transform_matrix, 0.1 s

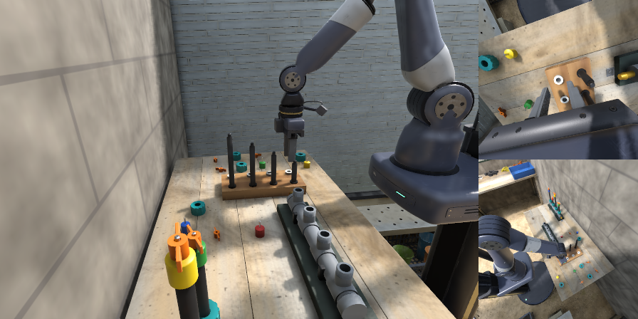R 417 -95 91, 0 0 -100, 0 100 0, 36. Base. Camera 628 636 401, -7 -92 -39, -99 10 -4
matrix: -1.000 0.000 0.000 0.417 0.000 1.000 0.000 -0.095 0.000 0.000 -1.000 0.091; gripper: 0.036
base: 0.000 0.000 0.000

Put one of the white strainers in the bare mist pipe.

matrix: -1.000 0.001 0.001 0.417 0.001 1.000 0.003 -0.095 -0.001 0.003 -1.000 0.060
